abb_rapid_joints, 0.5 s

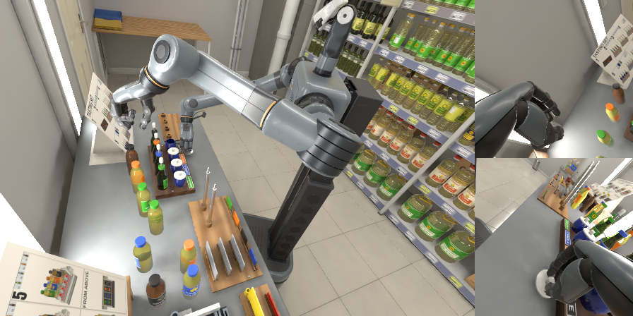R joints 40 31 -48 76 85 -70 -73, 543 -73 30, 1 0 -100, -25 97 0, 9, tips 17 33 123, 25 59 125, 6 58 125, -13 40 67. L joints 53 106 -39 118 87 -65 42, 558 378 454, 1 0 -100, -100 -9 -1, 18, tips 17 -30 123, 25 -64 125, 6 -64 124, -13 -40 66. Torso joints 768. Base. Camera 281 859 815, 0 -77 -64, -98 -14 17
T_ROB_R: MoveAbsJ [39.7,31.2,-48.0,75.7,85.3,-70.1,-73.0], vmax, fine, tool0;
T_ROB_R: g_MoveTo 9.3;
T_ROB_R: Set_thumb [16.6,32.6,123.3];
T_ROB_R: Set_index [24.6,59.3,124.7];
T_ROB_R: Set_middle [5.6,57.7,124.5];
T_ROB_R: Set_ring [-13.1,40.4,66.8];
T_ROB_L: MoveAbsJ [53.0,105.7,-38.6,118.5,86.7,-64.9,42.1], vmax, fine, tool0;
T_ROB_L: g_MoveTo 17.7;
T_ROB_L: Set_thumb [16.8,-29.7,123.3];
T_ROB_L: Set_index [25.1,-64.1,124.6];
T_ROB_L: Set_middle [5.6,-63.7,124.3];
T_ROB_L: Set_ring [-13.1,-40.1,66.2];
Set_torso [767.7];
Set_base [0.0,0.0,0.0];

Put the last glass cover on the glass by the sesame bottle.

T_ROB_R: MoveAbsJ [39.7,31.2,-48.0,75.8,85.3,-70.1,-73.0], vmax, fine, tool0;
T_ROB_R: g_MoveTo 0.0;
T_ROB_R: Set_thumb [17.4,41.5,121.5];
T_ROB_R: Set_index [24.5,53.3,123.9];
T_ROB_R: Set_middle [5.6,53.1,124.0];
T_ROB_R: Set_ring [-13.1,40.4,64.8];
T_ROB_L: g_MoveTo 17.1;
T_ROB_L: Set_thumb [16.8,-29.8,123.3];
T_ROB_L: Set_index [24.6,-63.5,124.5];
T_ROB_L: Set_middle [5.6,-63.6,124.3];
T_ROB_L: Set_ring [-13.3,-39.9,66.0];
